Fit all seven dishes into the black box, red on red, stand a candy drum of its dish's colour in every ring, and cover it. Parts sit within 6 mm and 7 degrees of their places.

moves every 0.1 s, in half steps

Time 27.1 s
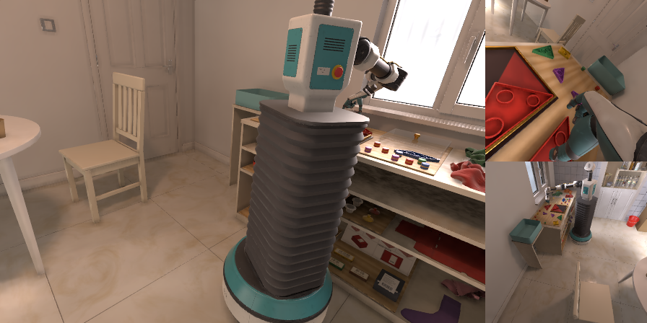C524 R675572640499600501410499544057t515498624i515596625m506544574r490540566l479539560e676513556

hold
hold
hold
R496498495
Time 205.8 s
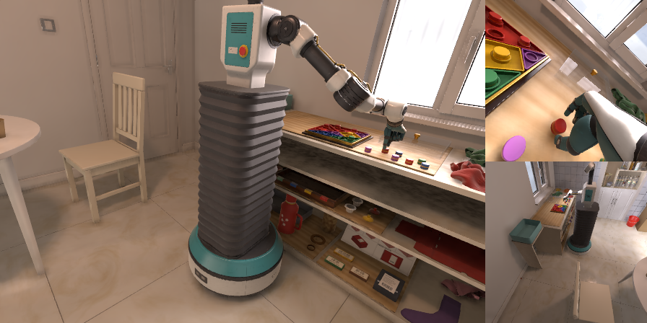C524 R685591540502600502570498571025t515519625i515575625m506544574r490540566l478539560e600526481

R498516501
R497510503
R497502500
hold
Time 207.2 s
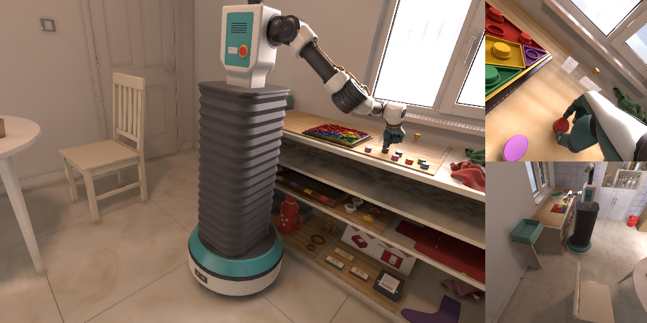C524 R685593541502600502570498571016t515525625i515568626m506544574r490540566l478539560e599528483

Rt501506498i501493498m500500497r500500497l501500497
R498486501t501507498
R498466501t501508499i501493499m500500497r500500497l501500497
R490446513500498500500m500500497r500500497l500500498
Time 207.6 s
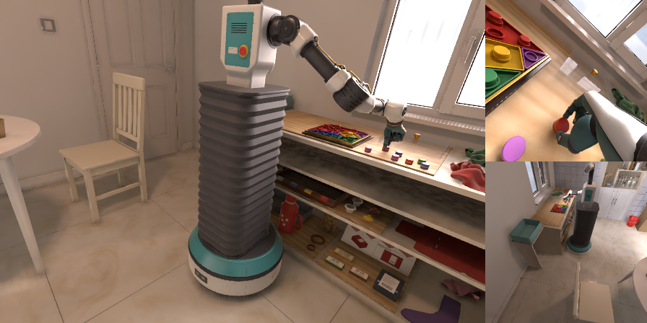C524 R685590541502600502570498571014t515526624i516567626m506544571r490540562l479539556e600526482

R472434535498492501500m500500497r500500497l500500498
R452442564498486501500m500500497r500500497l500500498
R435462591500480500500
R424484607501476502500m500500497r500501498l500501498
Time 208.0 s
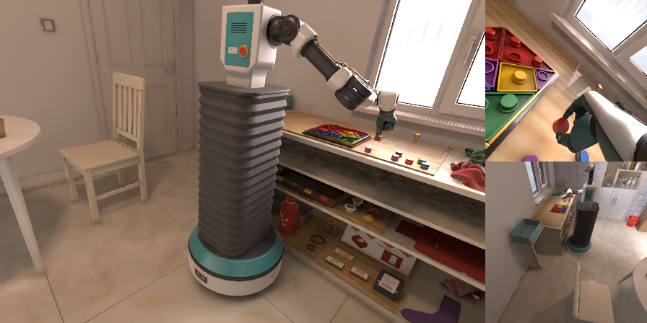C524 R675581554501600501563498578014t515526624i516567626m506544567r490540559l479539554e600524480

R419494614500476500500
R419496616500474500500
R419496616500474500500m500501499r499501499l500501499
R421496612500474500500
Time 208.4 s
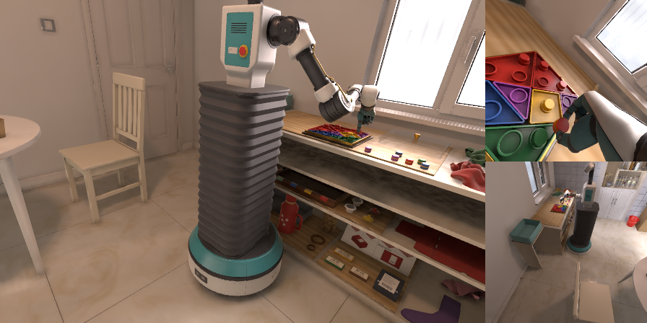C524 R660580576501600501549498587014t515526624i516567626m506544565r490541558l478541552e593540495

R419496614500476500500
R421498612501476502500
R419498614501476502500
R425502604500476500500
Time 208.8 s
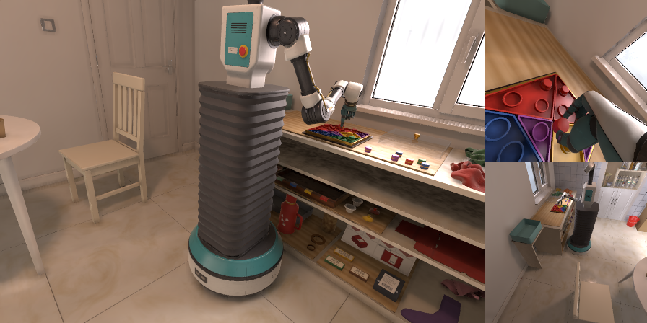C524 R645581598500600502534498594014t515526624i516567626m506545565r490542558l478541552e583552518

R435508588500480500500
R455514562500486500500
R473520537500492500500
R488518514
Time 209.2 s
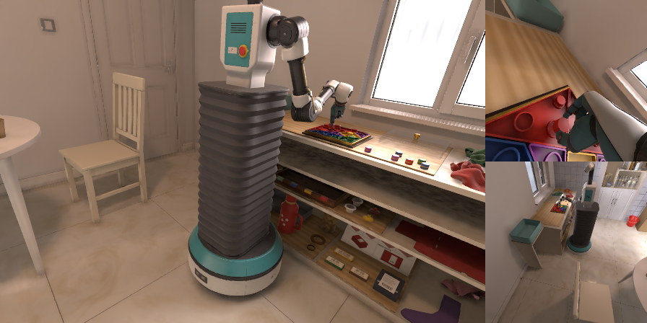C524 R637584608500600502526498597014t515526624i516567626m506545565r490542558l478541552e575555534

R495512504
R497504500
hold
hold
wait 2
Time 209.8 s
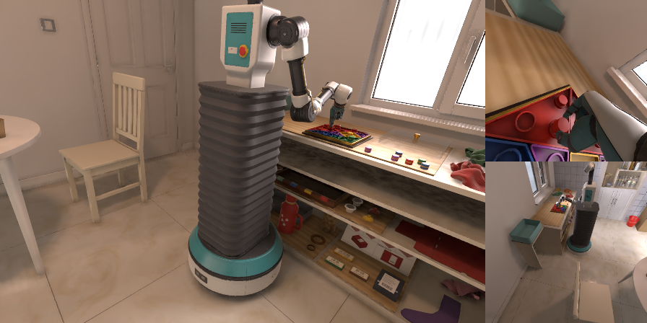C524 R637586609500600502526498597014t515526624i516567626m506545565r490542558l478541552e574555534

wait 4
R499500498
R499502498
R499508498
R497510500
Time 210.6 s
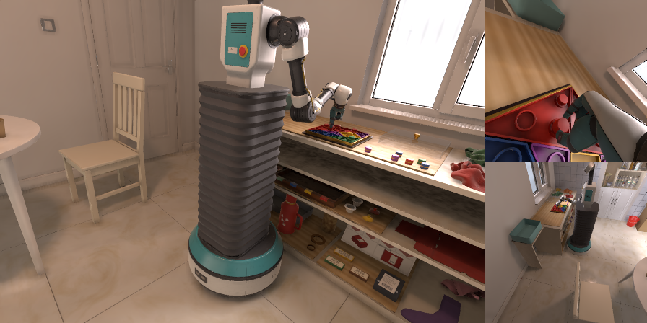C524 R637587609500600502526498597014t515526624i516567626m506545565r490542558l478541552e574555534

R497512500
R498510501
R498506501
R497502500
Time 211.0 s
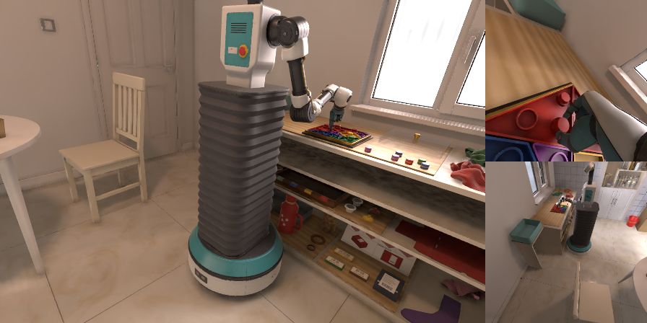C524 R637589609500600502525498597014t515526624i516567626m506545565r490542558l478541552e573555534

R497500500
hold
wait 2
R498494501t500504499i500496499
Rt500499500i500499500
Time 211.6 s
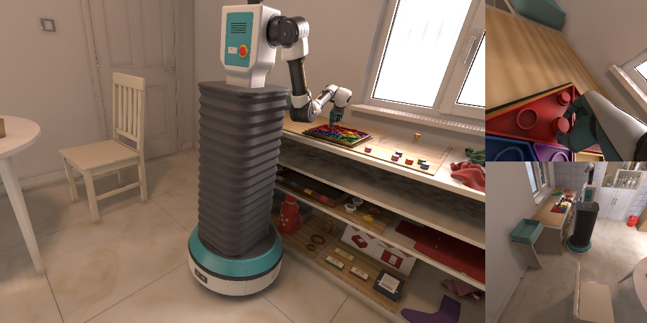C524 R637590609500600502526498597015t515526624i516567626m506545565r490542558l478541552e573555534

R497492500t500498500i500502500
R497492500t500496500i500504500
R497482500t500493500i500508500m500499502r500500502l500500502
R501470494t500495500i500506500m500499505r500498503
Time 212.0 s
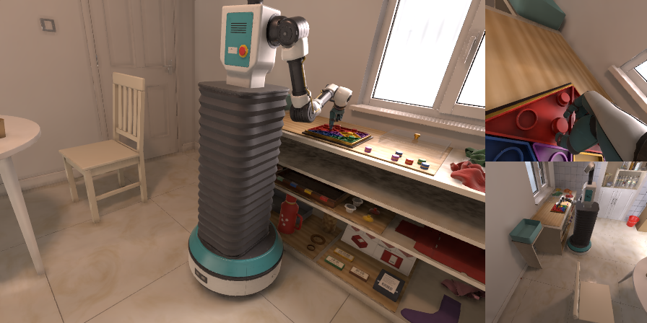C524 R637589609500600502526498597020t515523625i515570626m506545565r490542558l478541552e573555534

R515466470500502500500m500500506r500499506l501497503
R534472440500506500500m500500506l501498503
R551482407500512500500i500499500m500500505r500500504l500500502
R563490387500514500500l500500502
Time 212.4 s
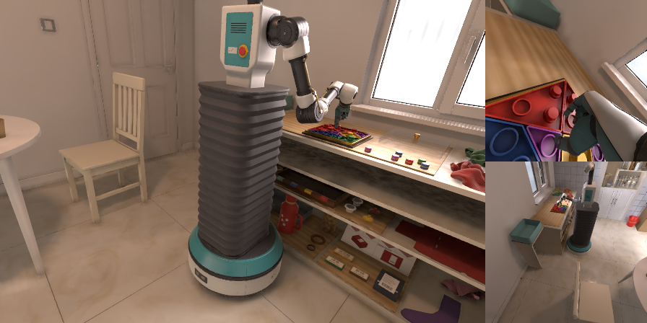C524 R643583599500600502529498596025t515519624i515575626m506544573r490540564l478539556e580553522

R569496378500514500500r500500502
R567496376500514500500l501499502
R567496376500516500500
R569496378500516500500l500500502
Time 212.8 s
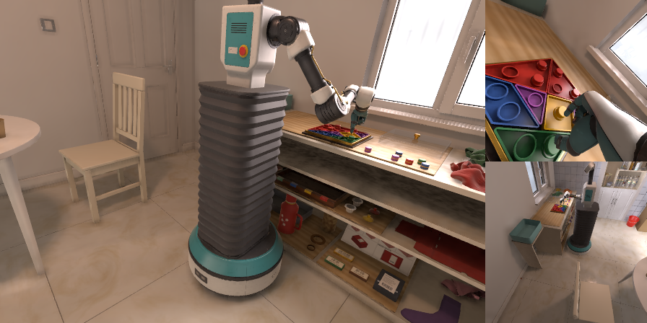C524 R656583575500600502538498592025t515519625i515574626m506544574r490540566l479539558e592541495

R569498378500516500500
R569496378499514498500
R569496378499514498500
R570496380500514500500l501500500
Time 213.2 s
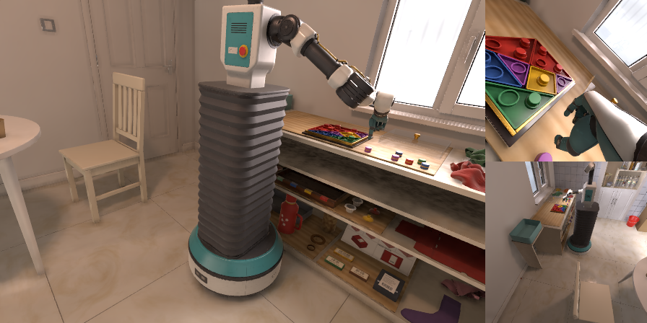C524 R670583551501600502547498588025t515519625i515574626m506544574r490540566l478539560e601519475

R570496380500516500500
R572496378499516498500
R569496378499514498500
R566496381500514500500
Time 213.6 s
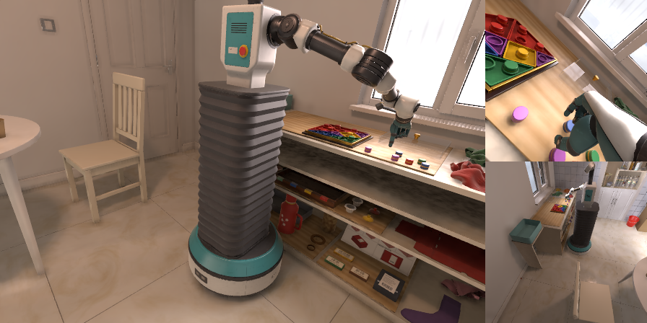C524 R684583527501600501556498583025t515519625i515574626m506544574r490540566l479539560e607501471

R558500397500512500500
R544504418500510500500
R525514449500506500500
R513516469500504500500
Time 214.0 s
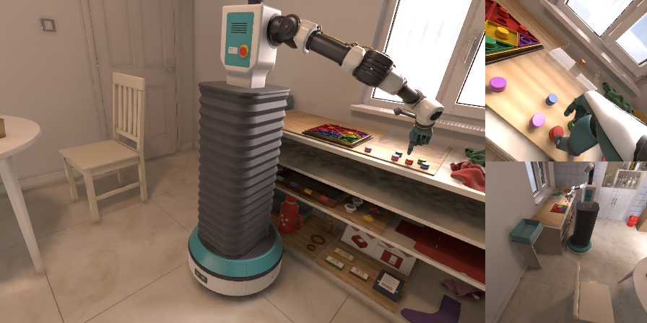C524 R694585510501600502562498579025t515519625i515574626m506544574r490540566l479539560e608504473

R503512487
R499506496
hold
hold
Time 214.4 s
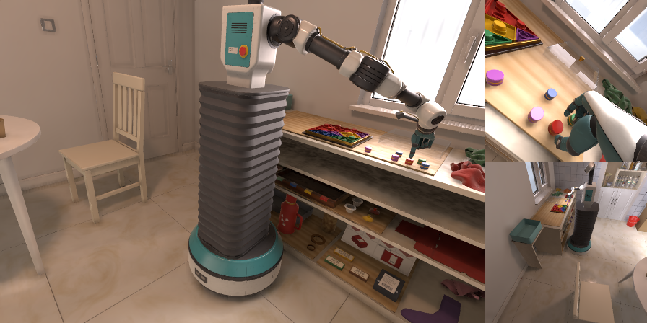C524 R695587508501600502562498578025t515519625i515574626m506544574r490540566l479539560e608508475

hold
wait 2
R495494504
hold
hold
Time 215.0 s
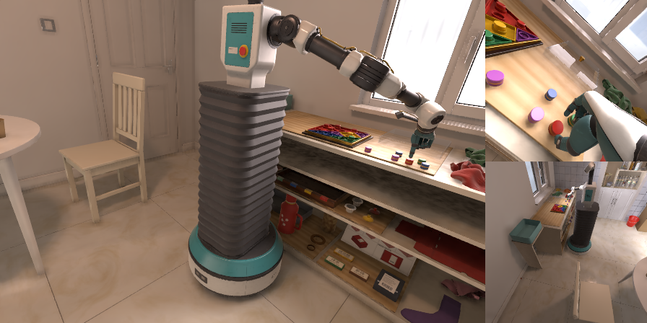C524 R695587508501600502562498578025t515519625i515574626m506544574r490540566l479539560e608507475

hold
R498506501
R497516503
R497524503
R498522504
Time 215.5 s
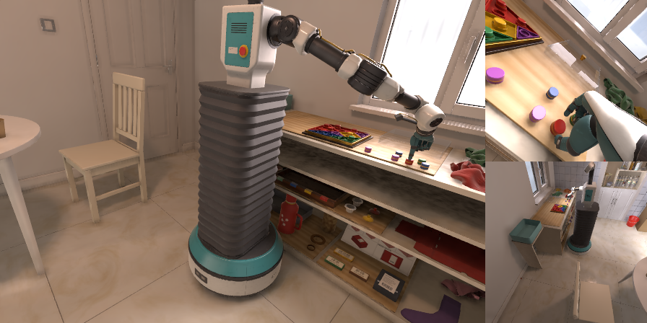C524 R695590508501600502562498578025t515519625i515574626m506544574r490540566l479539560e607511477

R497516503
R495508504
hold
hold
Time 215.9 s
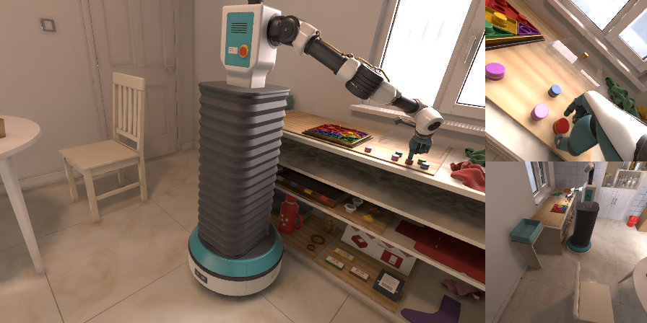C524 R695593508501600502562498578025t515519625i515574626m506544574r490540566l479539560e607514479

hold
Rt500505500i500494500
hold
Rt500505500i500493500
Rt500505500i500493500
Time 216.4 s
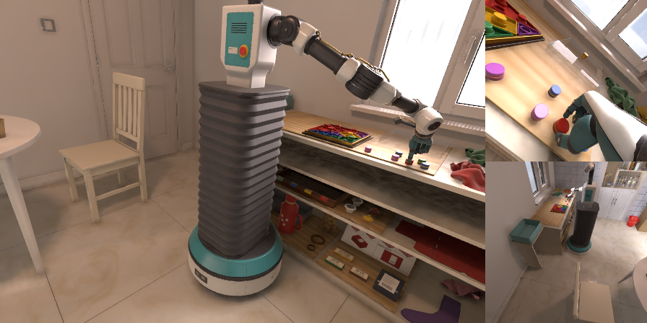C524 R695593508501600502562498578018t515523625i515569626m506544574r490540566l479539560e607514479

Rt500504500i500493500
Rt500501500i500496499
Rt500506498i500493497m500500499r500500499l500500499
Rt501508498i501492497m500500497r500500497l501500497
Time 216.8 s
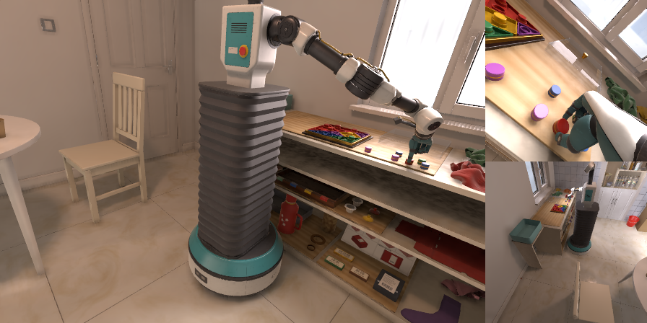C524 R695593508501600502562498578016t515524625i515565626m506544574r490540566l479539559e607514479

R497492500t500510498i501492498
R497476500m500500497r500500497l501500497
R497454505499502498500m500500497r500500497l500500497
R487436526m500500497
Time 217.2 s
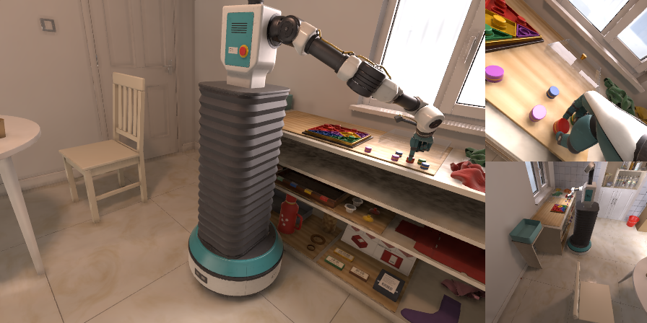C524 R695590508501600502562498578015t515525624i515565626m507544570r490540562l479539556e607510477

R474432554m500500497r500500497l500501498
R461452588
R451474614m500500497r500501498l500501499
R446490628501500502500
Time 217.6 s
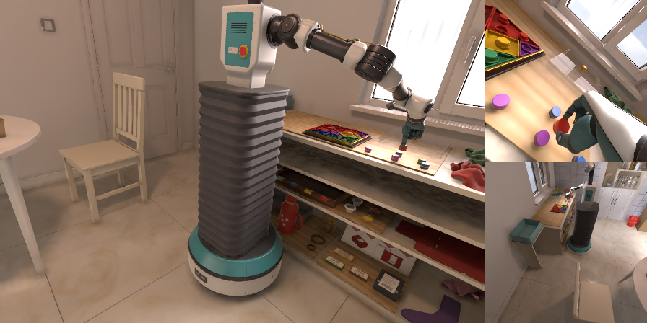C524 R689581523502600501562498578015t515525624i515565626m507544567r490540559l479540553e608500471

R448494629
R448496629t501508498m500501499r500501499l500501499
R448496627
R448496627
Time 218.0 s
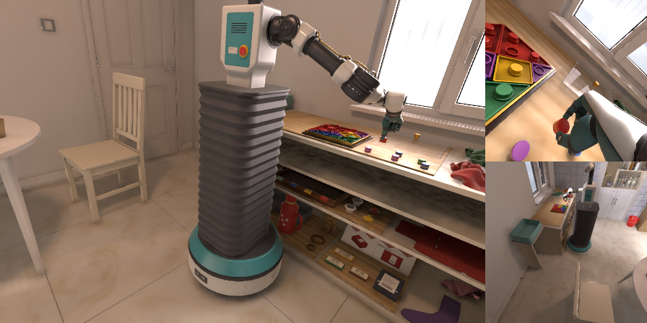C524 R679580548501600502563498578015t515525624i515565626m507545565r490541558l478541552e602520478

R449496628
R449498628
R449498628
R448498629
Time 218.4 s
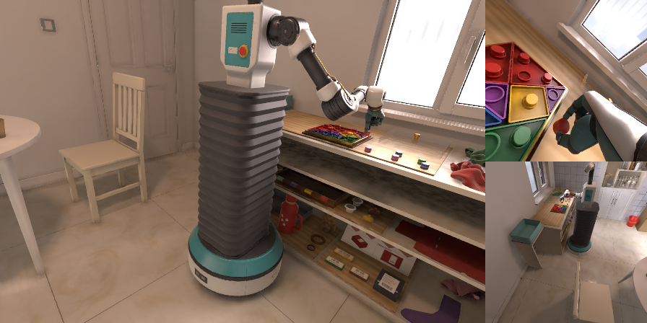C524 R670580572501600502563498578015t515525624i515565626m507545565r490542558l478541552e595541499

R448496629
R448498627
R450500623
R454506606
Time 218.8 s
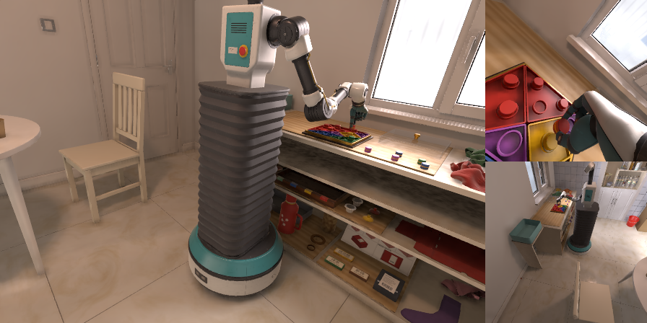C524 R660580597501600502563498578015t515525624i515565626m507545565r490542558l478541552e585551527

R464510586
R476518553
R486520527
R493516508
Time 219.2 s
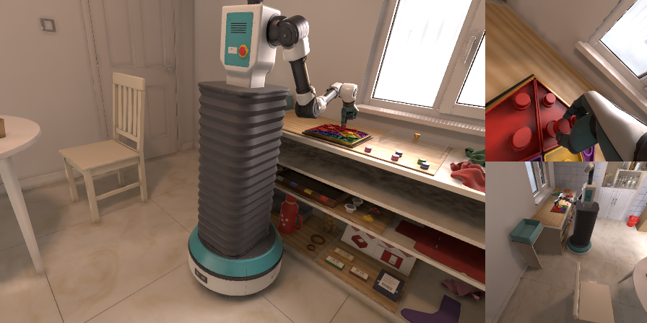C524 R655584609501600501563498578015t515525624i515565626m507545565r490542558l478541552e580552540

R498508501
R497502500
hold
hold
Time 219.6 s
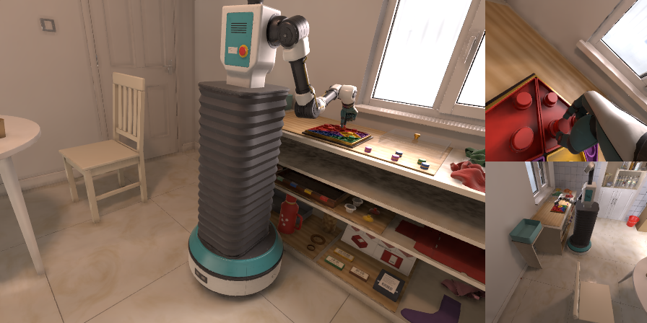C524 R655586609501600502563498578015t515525624i515565626m507545565r490542558l478541552e579552540

hold
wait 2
R499496498
R500496497
hold
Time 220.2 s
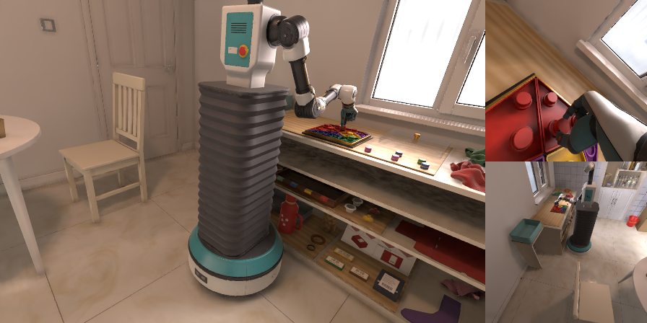C524 R655585609501600502563498578015t515525624i515565626m507545565r490542558l478541552e579552540

hold
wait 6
R496500501
R494504502
R494510502
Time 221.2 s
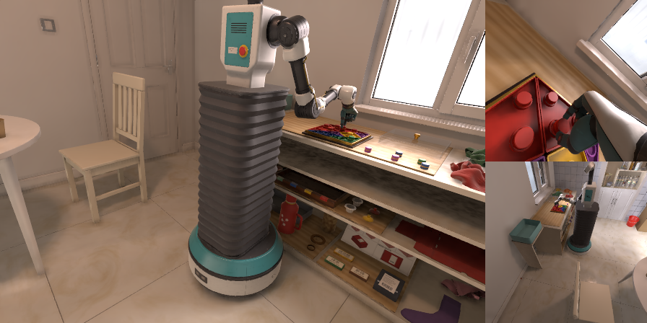C524 R655586609501600502563498578015t515525624i515565626m507545565r490542558l478541552e579552540

R497512503
R497510500
R497508500
R497504500
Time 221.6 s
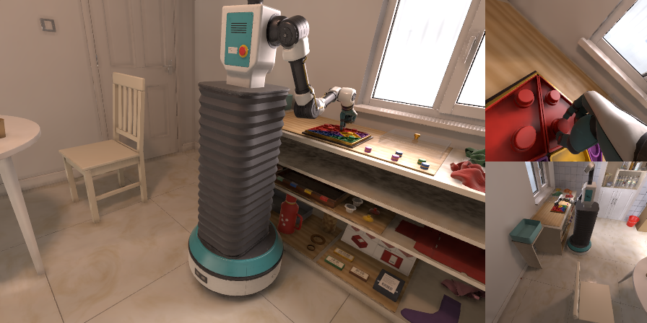C524 R655589609501600502563498578015t515525624i515565626m507545565r490542558l478541552e579552540

R498502501
hold
hold
R497496500
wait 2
Rt500504499i501496499
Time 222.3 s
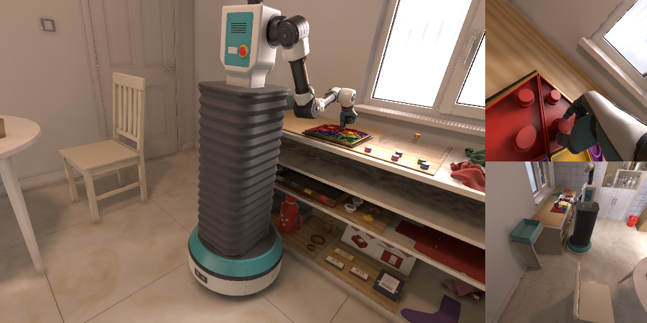C524 R655590609501600502563498578015t515525624i515565626m507545565r490542558l478541552e578552540

R497494500t500501500i500499500
Rt500498500i500502500
R497490500t500496500i500504500
R497480500t500493500i500509500m500500502r500500502l500500502
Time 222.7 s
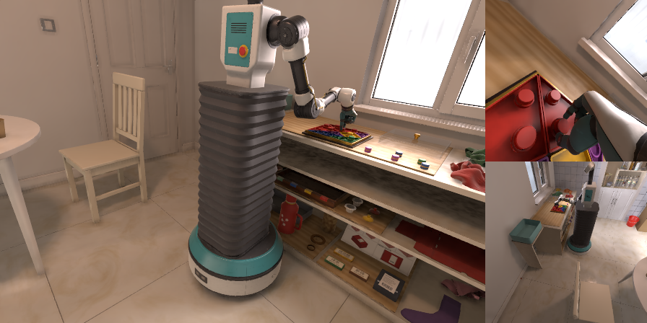C524 R655589609501600502563498578019t515522624i515567626m507545565r490542558l478541552e578552540

R501468494t500495500m500499505r500500503l500500503
R515466470t500499500i500504500m500499507r500500504l500500503
R530472438m499499506r500500504l501498504
R548482403m499500504
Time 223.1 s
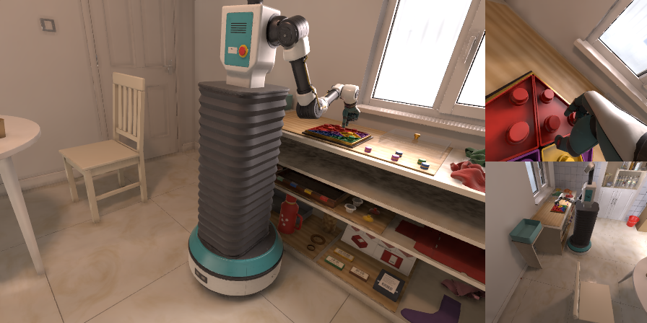C524 R658584604501600502563498578025t515519624i515575626m507544572r490541562l478540556e582551535

R557490382r500500502l501499503
R564494372m500500502r500500502l500500502
R563496375
R562496376r500499501
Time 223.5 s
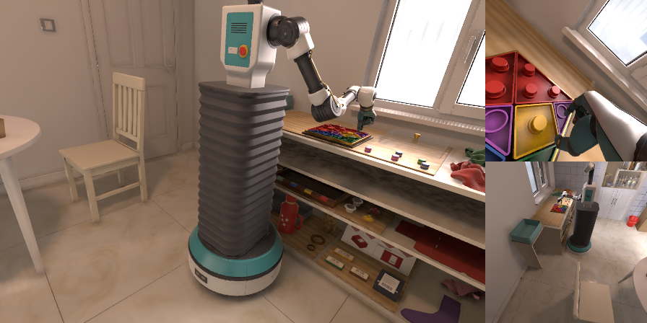C524 R668583584501600502563498578025t515519624i515575626m506543574r490541565l479539559e593545511

R561496374r500499501
R562496373
R563496375
R563496375
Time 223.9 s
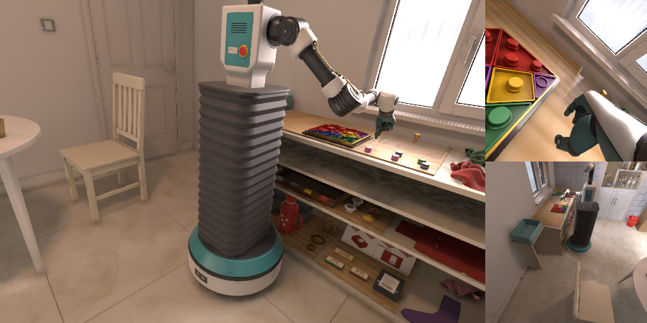C524 R682583556501600502563498578025t515519624i515575626m506543574r490540566l479539559e601531491

R562498379
R553502393
R542506412
R528510442
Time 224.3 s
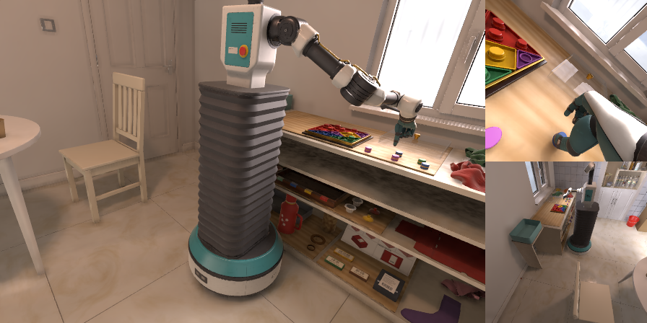C524 R693584535501600502563498578025t515519624i515575626m506543574r490540566l479539559e606520483

R515514467
R504512489
R499508498
hold
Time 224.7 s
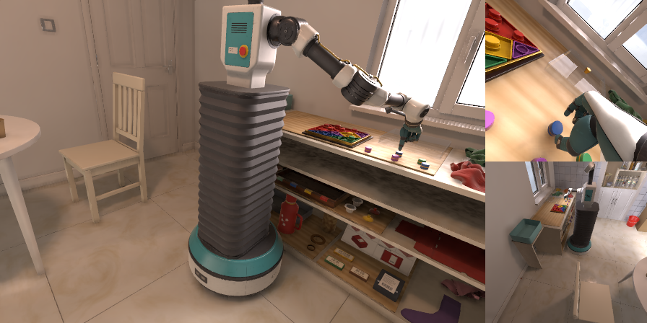C524 R696587530501600502563498578025t515519624i515575626m506543574r490540566l479539559e607520485

hold
R497496500
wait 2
R497506500
R496518498
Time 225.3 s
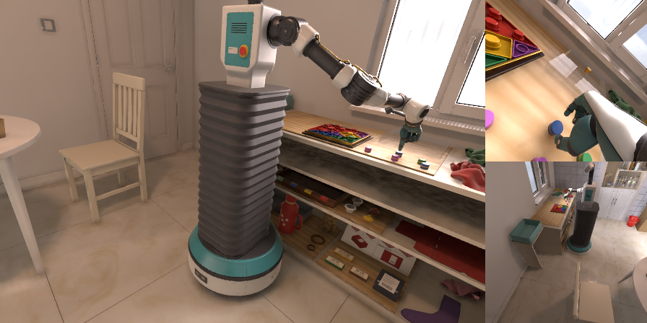C524 R696587530501600502563498578025t515519624i515575626m506543574r490540566l479539559e607521485

R496524498
R497522500
R498514501499500498500
R497508503
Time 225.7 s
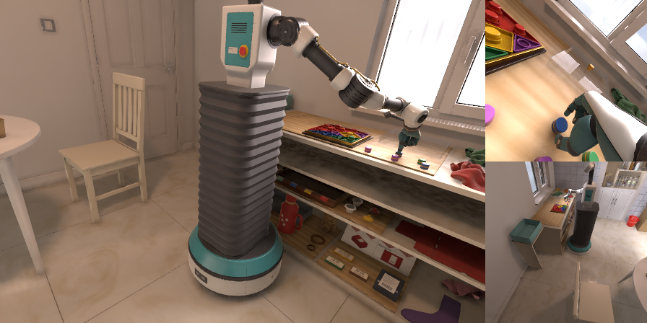C524 R696593530501600502563498578025t515519624i515575626m506543574r490540566l479539559e607524488

R497502500
R497498500
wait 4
R497494503
hold
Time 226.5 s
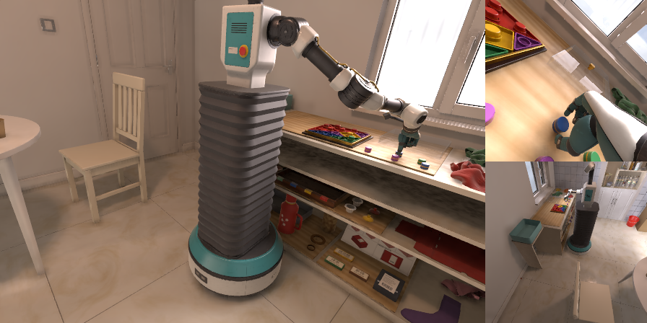C524 R696593530501600501563498578025t515519624i515575626m506543574r490540566l479539559e606524489

hold
R496496501
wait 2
Rt500505500i500493499
hold
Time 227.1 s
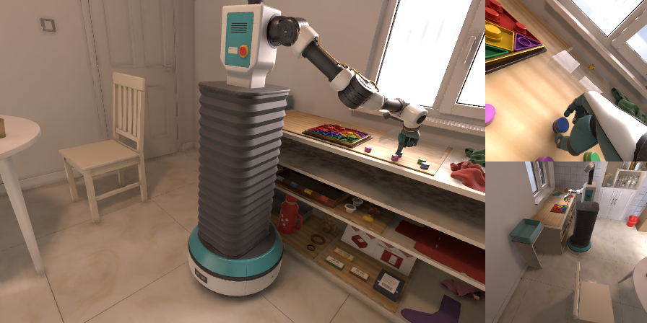C524 R696593530501600501563498578023t515520624i515573626m506543574r490540566l479539559e606524489

Ri500494500
Rt500504500i500496500
Rt500504500i500496500
Rt500504500i500495500
Rt500502499i500496499m500500499
Rt501506498i501493498m500500497r500500497l500500497
